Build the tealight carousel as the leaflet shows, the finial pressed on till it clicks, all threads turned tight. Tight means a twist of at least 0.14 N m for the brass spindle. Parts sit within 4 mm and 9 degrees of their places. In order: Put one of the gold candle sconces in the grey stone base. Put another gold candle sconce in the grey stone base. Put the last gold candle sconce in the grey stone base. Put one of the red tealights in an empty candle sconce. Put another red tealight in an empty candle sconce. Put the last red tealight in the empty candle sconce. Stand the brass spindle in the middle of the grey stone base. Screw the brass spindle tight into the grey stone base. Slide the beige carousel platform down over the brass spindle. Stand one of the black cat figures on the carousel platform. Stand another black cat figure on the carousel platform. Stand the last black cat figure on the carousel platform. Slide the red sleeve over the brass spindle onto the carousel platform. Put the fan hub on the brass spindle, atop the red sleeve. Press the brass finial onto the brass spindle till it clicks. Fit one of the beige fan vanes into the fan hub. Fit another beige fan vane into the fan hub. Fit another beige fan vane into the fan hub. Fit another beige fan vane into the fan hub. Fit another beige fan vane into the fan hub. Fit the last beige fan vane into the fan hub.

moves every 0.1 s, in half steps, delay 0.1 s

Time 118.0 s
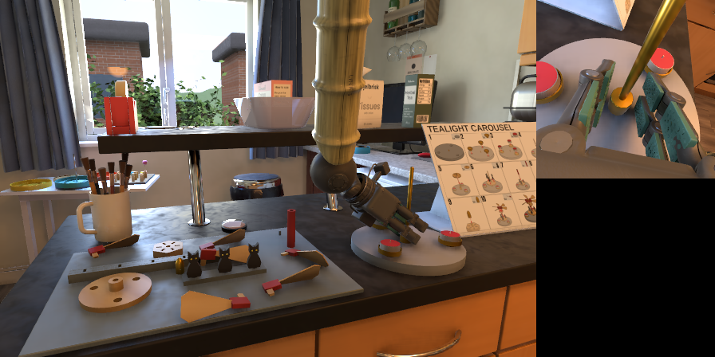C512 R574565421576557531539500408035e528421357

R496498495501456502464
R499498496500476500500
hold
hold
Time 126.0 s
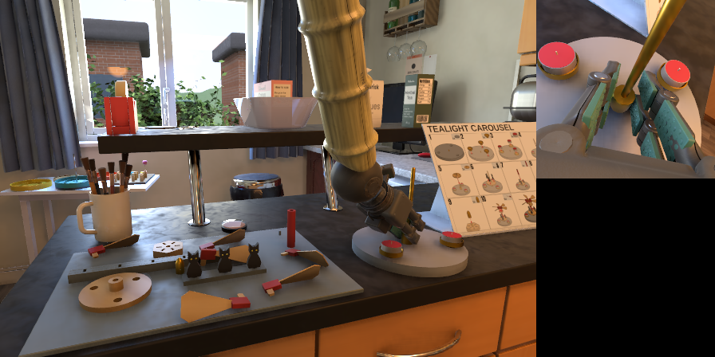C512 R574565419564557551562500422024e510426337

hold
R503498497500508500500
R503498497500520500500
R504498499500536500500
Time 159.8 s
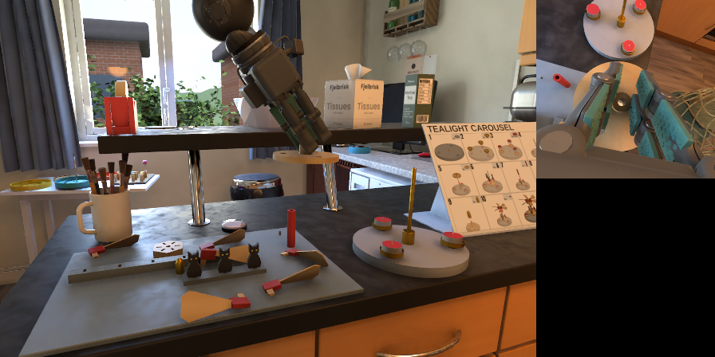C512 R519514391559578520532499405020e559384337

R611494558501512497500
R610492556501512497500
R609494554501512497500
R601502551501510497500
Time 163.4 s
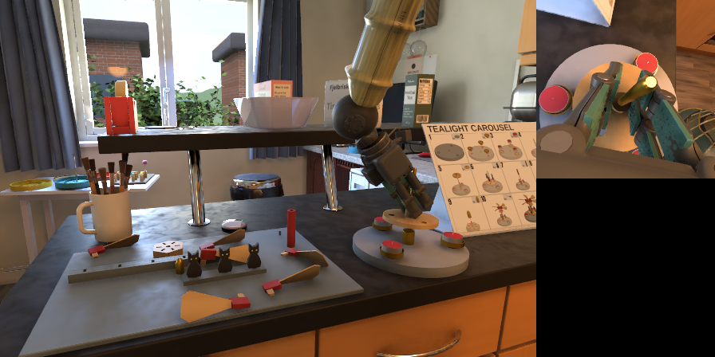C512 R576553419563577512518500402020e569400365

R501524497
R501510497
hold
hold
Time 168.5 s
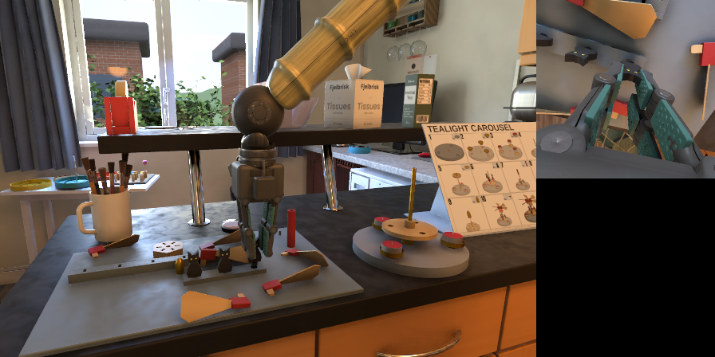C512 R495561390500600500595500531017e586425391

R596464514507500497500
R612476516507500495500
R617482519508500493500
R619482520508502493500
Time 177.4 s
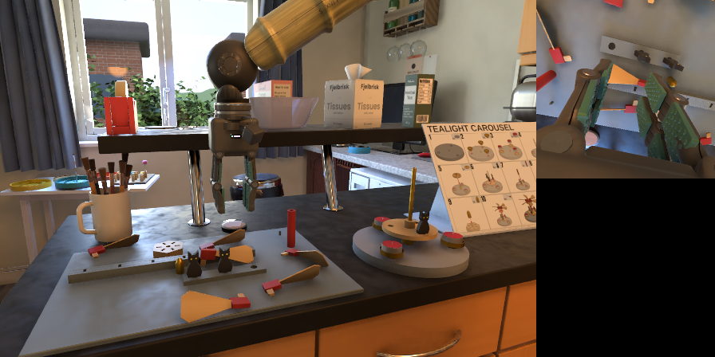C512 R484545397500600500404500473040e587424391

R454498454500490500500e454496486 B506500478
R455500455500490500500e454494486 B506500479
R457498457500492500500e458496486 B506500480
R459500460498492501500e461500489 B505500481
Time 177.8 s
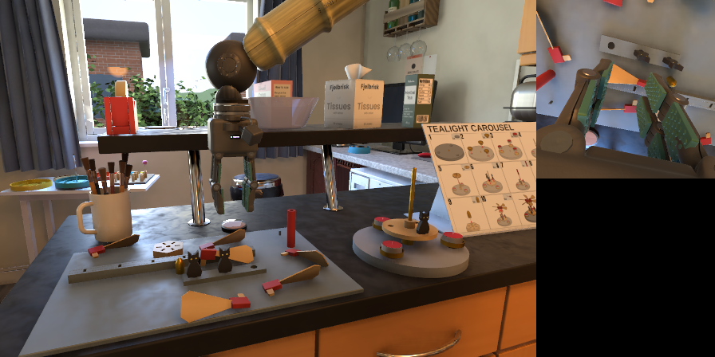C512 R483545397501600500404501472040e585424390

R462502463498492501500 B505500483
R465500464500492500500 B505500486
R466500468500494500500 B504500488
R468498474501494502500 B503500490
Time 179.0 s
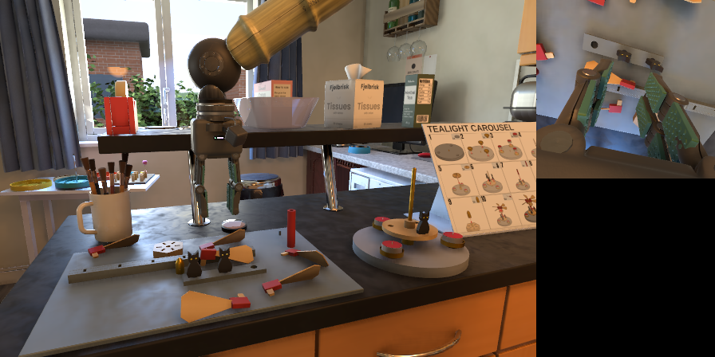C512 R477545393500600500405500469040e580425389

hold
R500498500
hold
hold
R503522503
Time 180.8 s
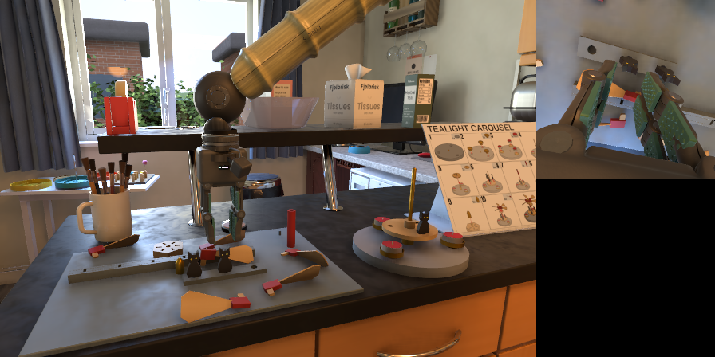C512 R478558394500600500405500469032e577431392

R500528500
R499520498
R499510498
R500502500
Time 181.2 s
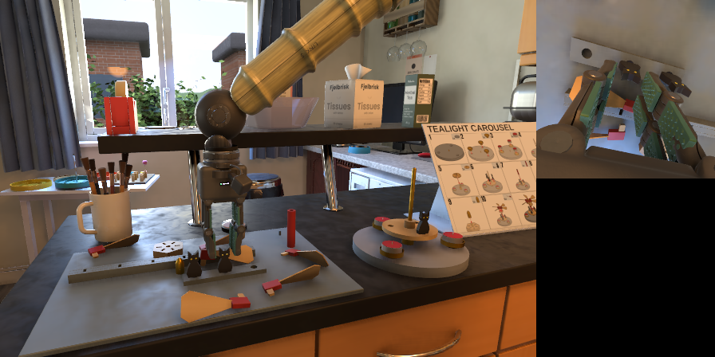C512 R478565394500600499405500469032e575434393

hold
R500500500500500500468
hold
hold
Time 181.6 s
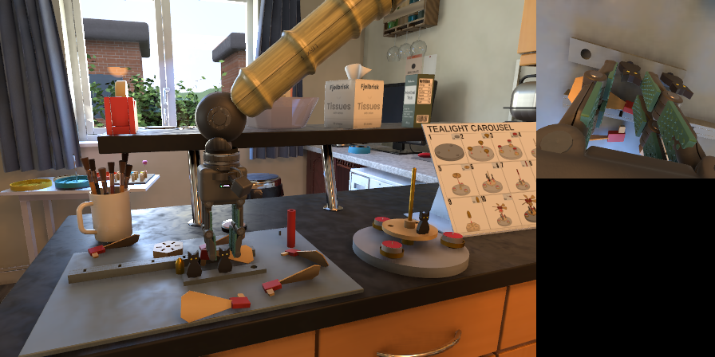C512 R478565394500600499405500469024e575435393

hold
hold
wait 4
R502480499
R505458502502502499500
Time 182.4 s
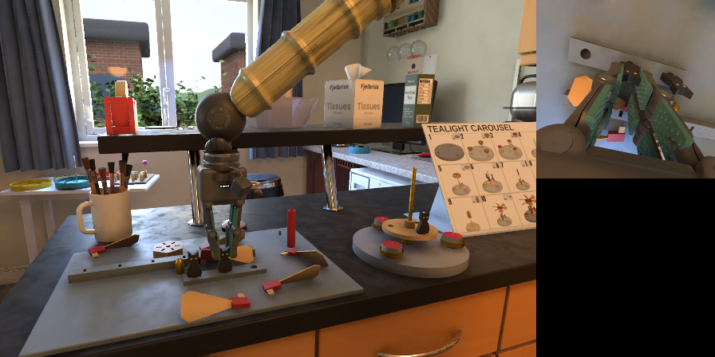C512 R478565394500600499405500469017e575435393

R520440518503508501500
R540432536501514502500e561462497
R561432556501520504500e579460499
R572438568503524503500e590466499
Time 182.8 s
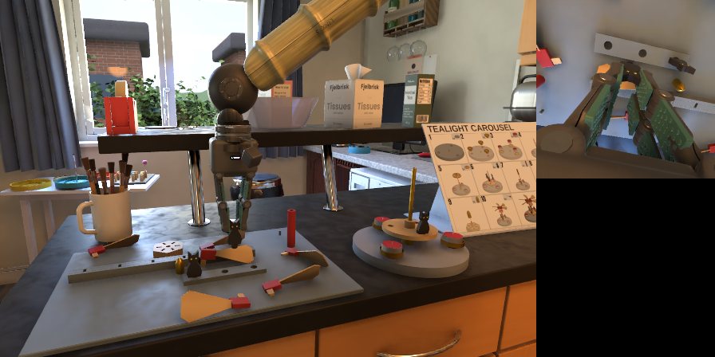C512 R484552400498600501403499477017e583428392

R575440571503526503500e592472498
R575440571501528504500e591476497
R576440569501528504500e590478495
R580442567503528503500e591480490
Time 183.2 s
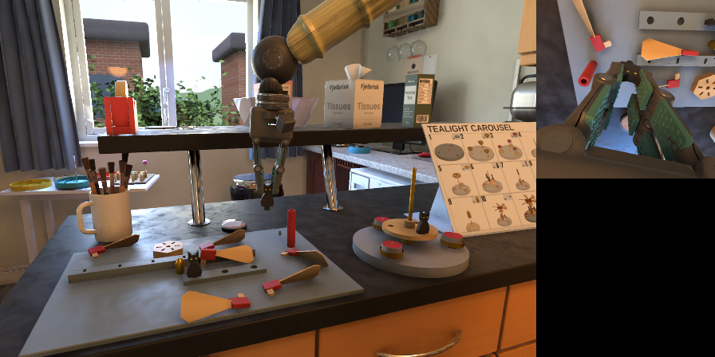C512 R501539415495600503400495497017e604422392

R587446563503528503500e594482487
R592450554503528503500e597484484
R599454545502530506500e604488481
R606460536502530506500e609492477
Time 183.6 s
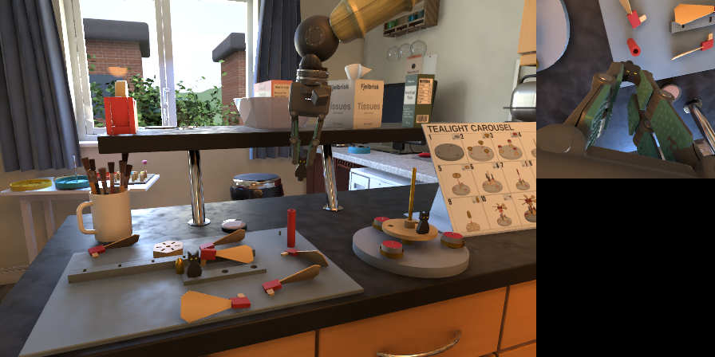C512 R520527428492599506402491518017e625418390

R613468525502530506500e611498471
R615476515501530504500e614502466
R615486502500528504500e615508464
R609492492500526504500
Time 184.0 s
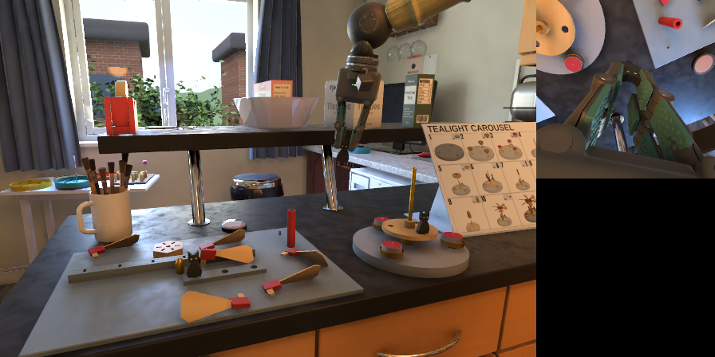C512 R545521433489599510409486539017e651418384

R575496490501518502500
R538500494500508500500
R516502498499504498500
R512500497499504498500
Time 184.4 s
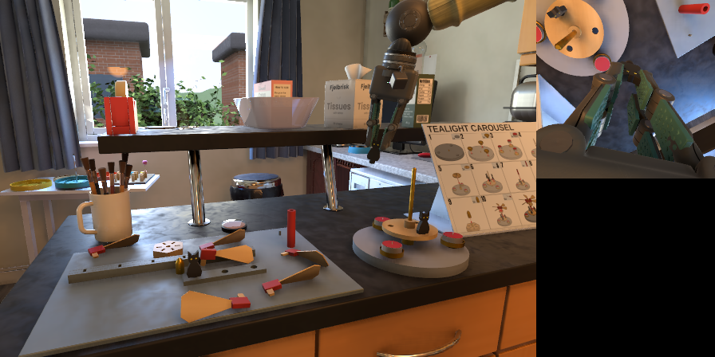C512 R559520432487599511414483549017e668421378

R517498493500504500500
R519498495501504502500
R517500495501504502500
R514500497500504500500
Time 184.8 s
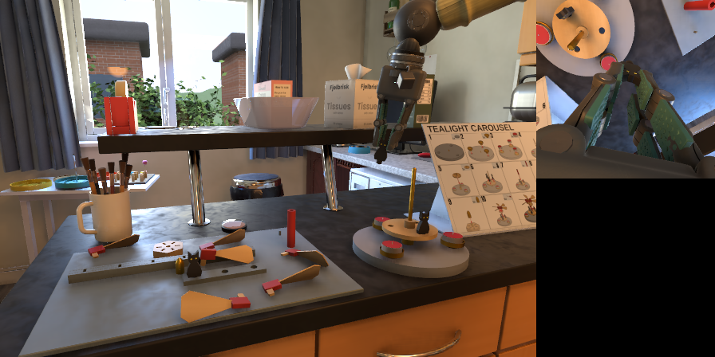C512 R563520431487598512416483551017e672422376

R516498496500504500500e519510495
R517498495500504500500e530528501
R517498495e537548507
R513502495498502501500e547584520
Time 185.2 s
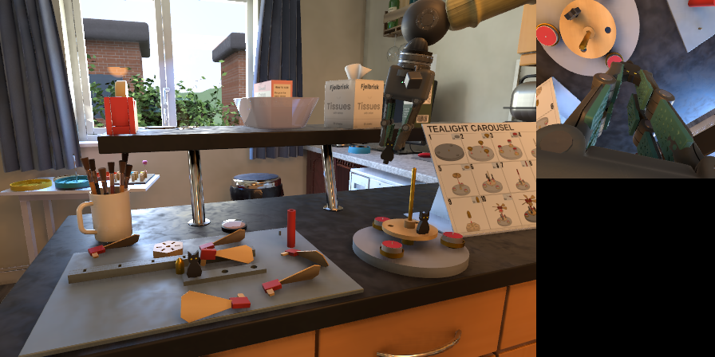C512 R567520430487598512418482554017e678425375

R513502495498504501500e557624531
R521502498500506500500e560640528
R532502498501508502500e555634515
R536504494501508502500e552634506
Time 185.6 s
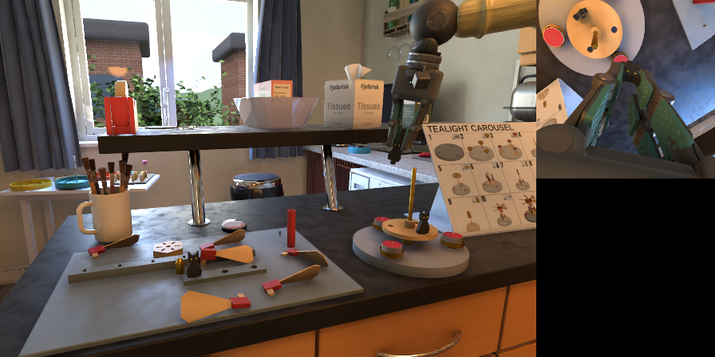C512 R571521430486598512419482556017e689449380

R538504492500508500500e542634503
R538506492500510500500e533626498
R538506494500510500500
R536522494500508500500
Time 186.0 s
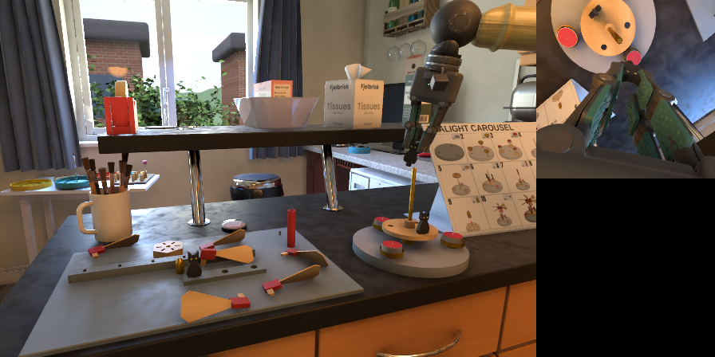C512 R579522429485598513424480562017e699479381

R532564494500506500500
R522598496500506500500e514610480
R510606498
R501590497
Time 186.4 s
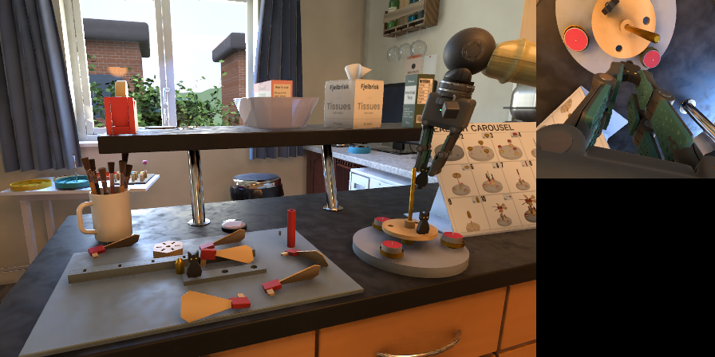C512 R586537428485598514427480565017e703505378

R498562494e509512490
R496536495e507490495
R496516495e506488498
R497506497e507500495
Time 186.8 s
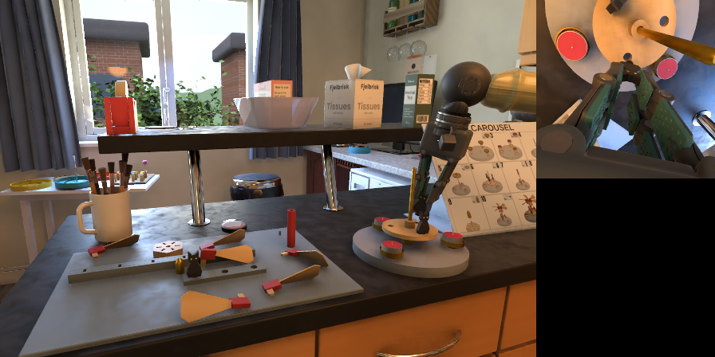C512 R586549428485598514427480565017e704508376

Re503502497
hold
R500502500
hold
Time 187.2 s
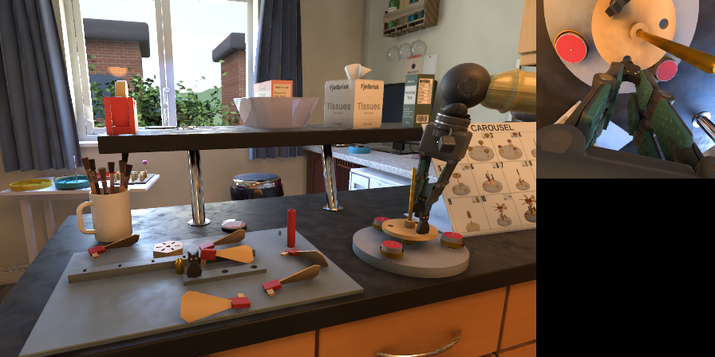C512 R585549427485598514427480565017e705507375

R500504500
R497510497503502501500e505498496
R493514494e502492499
R496512495e502492499
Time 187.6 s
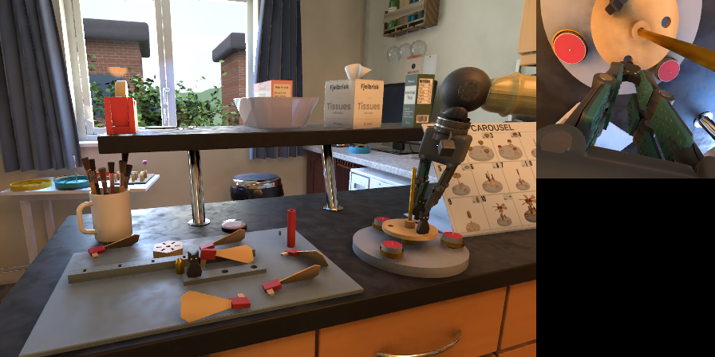C512 R585552428485598515428479566017e705507375

R499510496e502494499
R501504497e505498496
R503504497499500496500e499484503
R496500501492500490500
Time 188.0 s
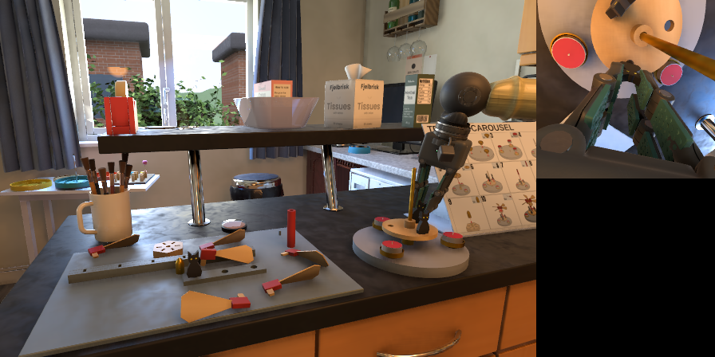C512 R585554427485598515428479566017e706505375

R490502506485500482500
R484502508481500479500e445386552
R485500506484500481500e449406539
R492500501
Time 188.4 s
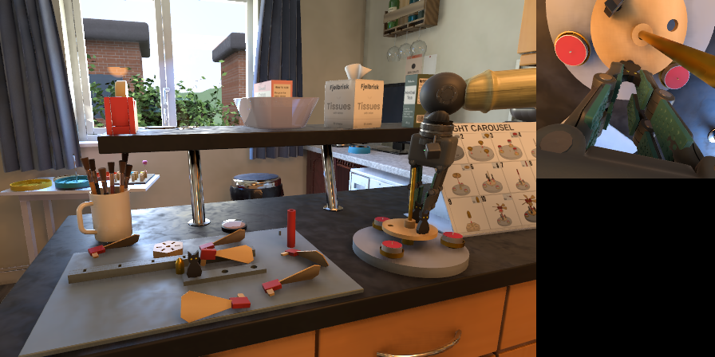C512 R584555429497600504426495567017e698487382

hold
hold
hold
hold
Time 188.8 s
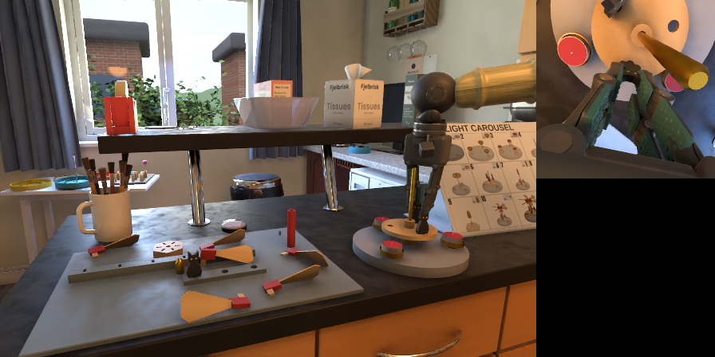C512 R583554429500600502426499567017e694480385

hold
R494498496
hold
hold
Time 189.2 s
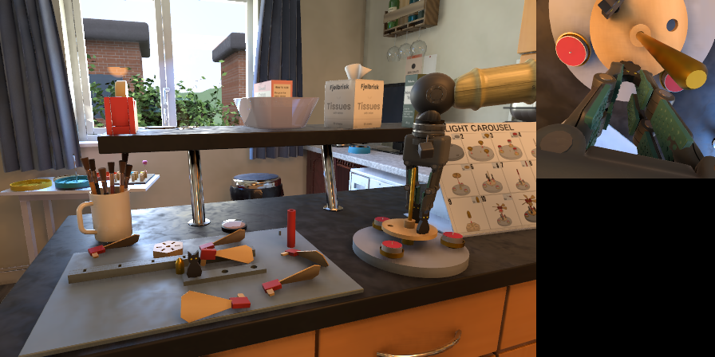C512 R583554429500600502426499567017e694480385

hold
hold
R499502498
R497504499500500500512
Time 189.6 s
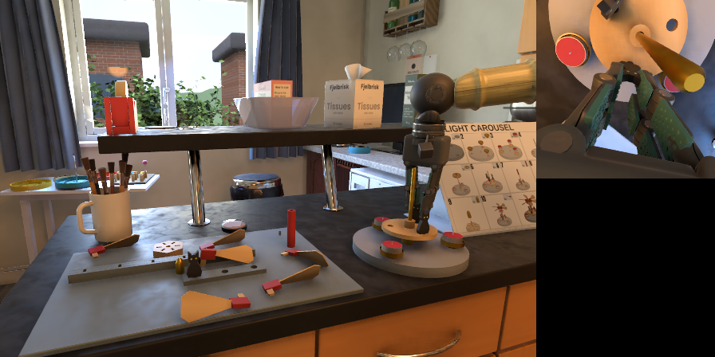C512 R583555429500600502426499567017e694480385

hold
R499500498
hold
R499496498
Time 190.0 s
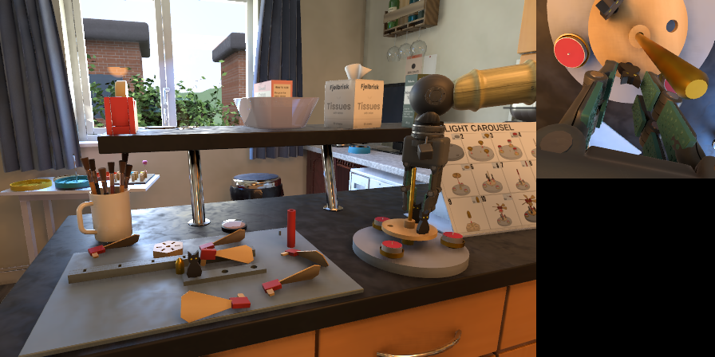C512 R583555429500600502426499567030e694480385

R499478498
R496458495500500500510
R481448479
R463450461
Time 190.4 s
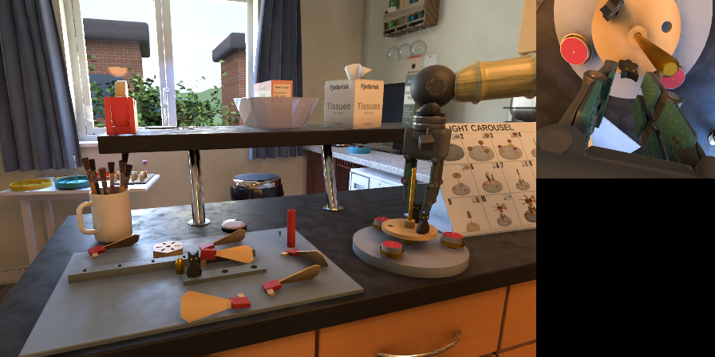C512 R582549428500600502426499567037e694480385

R439472438
R420498417
R413508409
R410510408e418430532
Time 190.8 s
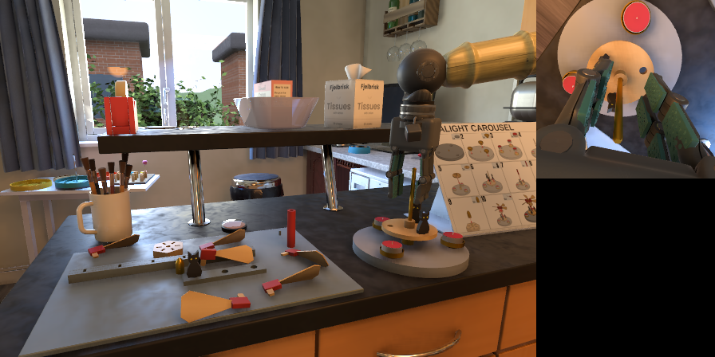C512 R568545414501600502426499567040e686467389

R409510411498504501500e410434533
R409510415496510501500
R406512425497520503500
R398512432499530503500
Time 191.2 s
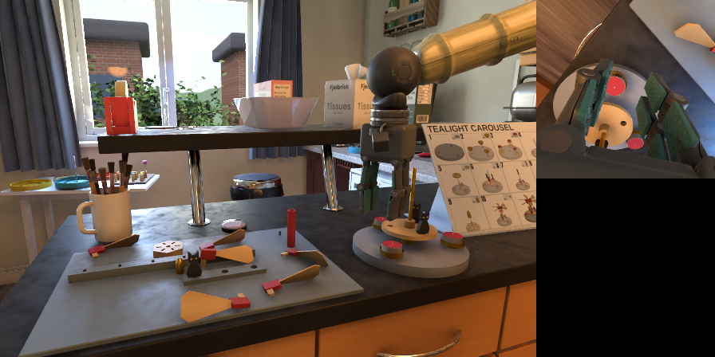C512 R549547395502600502430500571040e665451396

R391510440499544503500
R386510450498556505500
R384510462498568505500
R384510472498578505500
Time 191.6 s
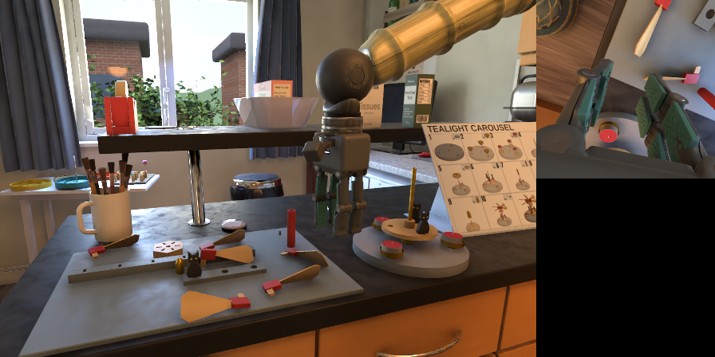C512 R525550383501600502460499592040e634438400

R382510484497588503500
R381508493497594503500
R385506498500596504500
R389508501500596504500
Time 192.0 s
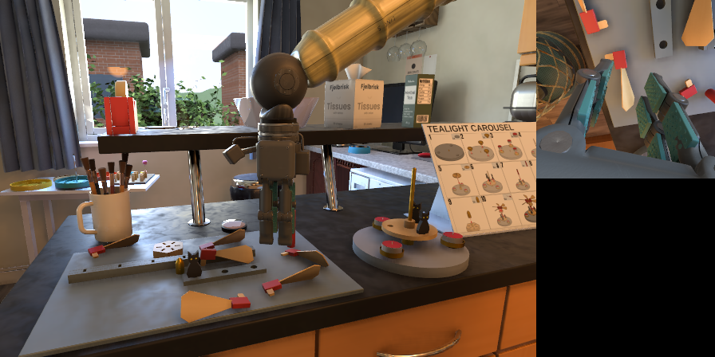C512 R500552380501600500525499597040e604432398

R392508504500596504500
R394508505499592503500
R409506503499580503500
R426504503499566503500
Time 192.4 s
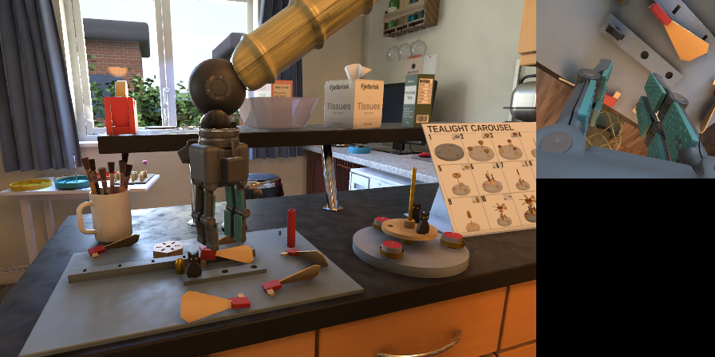C512 R477554381501600500581499558040e579429392

R450502504499546503500
R469502503501528502500
R486500501501514502500
R496498500501504502500
